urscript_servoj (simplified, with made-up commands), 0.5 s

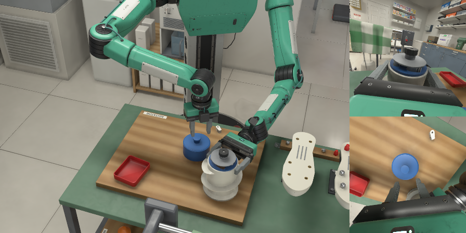R joints 87 34 -97 92 -93 81 53, 625 -158 150, 0 1 -100, -10 99 1, 46. L joints 40 4 -45 67 96 -9 114, 778 -111 142, 68 -73 0, -73 -68 0, 99. Torso joints 654. Base. Camera 1753 -402 1184, -76 10 -64, 14 99 -1
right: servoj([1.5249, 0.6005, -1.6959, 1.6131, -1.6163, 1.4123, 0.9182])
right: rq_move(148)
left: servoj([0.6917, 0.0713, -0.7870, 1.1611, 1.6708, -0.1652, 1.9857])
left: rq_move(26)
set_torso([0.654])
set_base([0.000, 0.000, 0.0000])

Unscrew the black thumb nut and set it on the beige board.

right: servoj([1.5825, 0.4333, -1.6285, 1.2828, -1.5465, 1.5142, 1.7801])
left: servoj([0.6960, 0.0728, -0.7948, 1.1574, 1.6664, -0.1674, 1.9959])
left: rq_move(70)
set_base([0.000, 0.000, -0.0003])
